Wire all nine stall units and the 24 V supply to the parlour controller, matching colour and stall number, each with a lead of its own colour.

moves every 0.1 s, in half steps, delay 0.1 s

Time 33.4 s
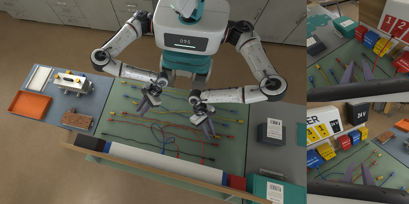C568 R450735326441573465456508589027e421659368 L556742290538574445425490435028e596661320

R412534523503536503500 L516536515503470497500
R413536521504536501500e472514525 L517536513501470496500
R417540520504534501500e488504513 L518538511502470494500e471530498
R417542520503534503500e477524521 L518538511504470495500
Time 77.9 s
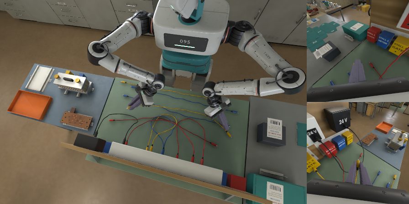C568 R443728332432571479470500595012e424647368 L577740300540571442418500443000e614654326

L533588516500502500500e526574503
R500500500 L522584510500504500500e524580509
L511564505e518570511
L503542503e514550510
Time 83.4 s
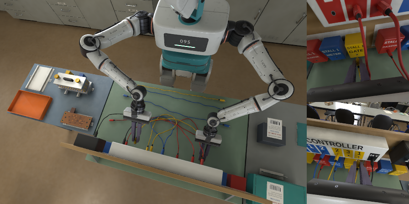C568 R454720283482570431403500525012e415646377 L542760260482571432403500525013e615674325

R496500484 L494498484
R495498482 L495496482
R493496479 L496496478
R493496475 L494494471
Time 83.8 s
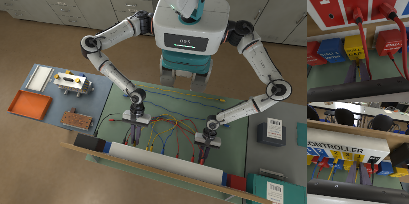C568 R453721279482571432403500525012e416647376 L541760257482571432403500525013e613673324

R492494471 L492494471
R494494476 L492494471
hold
hold
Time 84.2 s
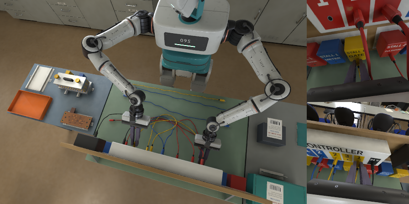C568 R453721278482572433403500525012e417647375 L541760255483573433403500525013e611673324

R496498491 L496496491
R501500502 L499500502
R501500504 L501500504
L501500504
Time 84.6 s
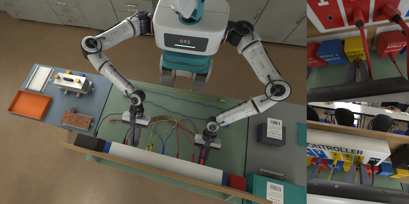C568 R453721278482571431403500525012e416647375 L541760255482571432403500525013e613674324

hold
hold
R501500504500500500510 L501500504500500500510
R501500504500500500508 L501500504500500500508
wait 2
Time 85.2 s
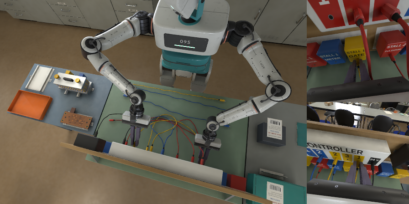C568 R453721278482570431403500525012e416647376 L541761255482570431403500525013e613674324

hold
hold
R502494509 L501496504
R506484524 L504488516
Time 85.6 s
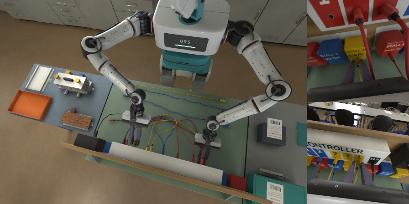C568 R453721279482570431403500525020e416647376 L541760256482571432403500525021e613674324

R507472548500506500500 L508480529500498500500
R504464572502516501500 L513472541500494500500
R495462584502526501500e498466520 L518470547500484500500
R486468585500532500500e501468517 L520472547500474500500
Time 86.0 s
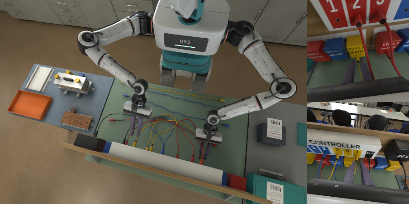C568 R454714291477570433406500533020e414643380 L543755263485570431402500522021e617672326

R476476585500536500507 L518476547500468500507
R466482582502536501500 L518478547501464498500
R459488578502536501500 L522482548501464498500
R453496576502536501500 L526484547500464500500e474500490
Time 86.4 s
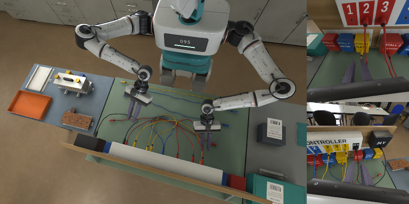C568 R448709310460570441417501556027e413638384 L547750274502570429400500497021e615672325

R450504575502534501500 L528488548500464500500
R448510574502536501500 L528490548501464498500
R450522573500536500500 L528494548501464498500
R456534568500534500500e493512504 L531498544500464500500
